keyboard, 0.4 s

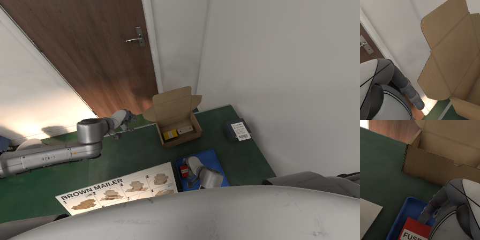R 31 812 192, -29 95 -9, -25 1 97, 38, tips 12 9 134, 17 80 135, 7 47 70, -11 45 62. L -237 625 369, 22 97 13, -22 17 -96, 14, tips 15 -29 135, 17 -72 136, 7 -47 80, -11 -44 71. Base. Head -9 57. Camera 832, 0 84 54, 100 0 0

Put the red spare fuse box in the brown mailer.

R> a1 r33 w1 x15 middle 0 1 -2 ring 0 1 -1
